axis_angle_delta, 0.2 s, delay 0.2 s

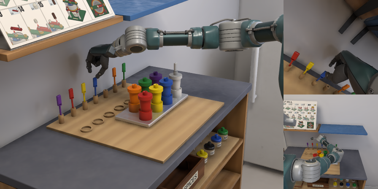R 799 -143 131, 39 -2 -92, 92 -3 39, 10, tips 16 29 124, 15 65 125, 7 44 74, -10 40 66, -22 40 59. Base. Camera -54 961 613, 47 -79 -38, -86 -50 -2

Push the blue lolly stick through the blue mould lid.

position: -0.2 -0.1 -3.1; rotation: 0.13 0.13 0.98 0.5; gripper: 0.8; thumb: 0.0 0.2 0.0; index: 0.0 -0.2 0.0; middle: 0.0 0.0 0.0; ring: 0.0 0.0 0.0; little: 0.0 0.0 0.0
base: 0.0 0.0 0.0
